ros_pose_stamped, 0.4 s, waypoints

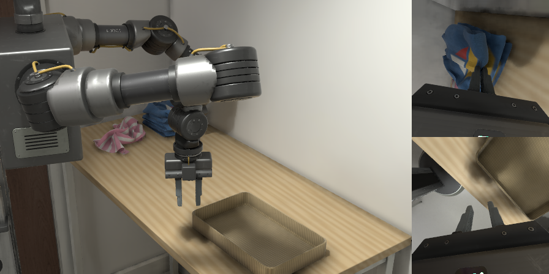R 373 -206 142, 0 0 -100, 97 -22 0, 34. L 547 516 67, -24 67 -71, 24 -67 -71, 4. Base. Camera 59 -1417 867, 26 88 -41, 96 -28 0
right_pose: {position: {x: 0.3728, y: -0.2063, z: 0.1418}, orientation: {x: 0.782, y: 0.623, z: -0.001, w: 0.001}}
right_gripper: {position: 0.0335}
left_pose: {position: {x: 0.5471, y: 0.5164, z: 0.0671}, orientation: {x: -0.910, y: -0.160, z: 0.064, w: 0.377}}
left_gripper: {position: 0.0042}
base: {forward: 0.0000, left: 0.0000, turn_left: 0.000}

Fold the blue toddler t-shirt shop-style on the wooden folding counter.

right_pose: {position: {x: 0.3728, y: -0.2064, z: 0.1418}, orientation: {x: 0.782, y: 0.623, z: -0.001, w: 0.001}}
left_pose: {position: {x: 0.5447, y: 0.5247, z: 0.0865}, orientation: {x: -0.917, y: -0.160, z: 0.062, w: 0.361}}
left_gripper: {position: 0.0000}
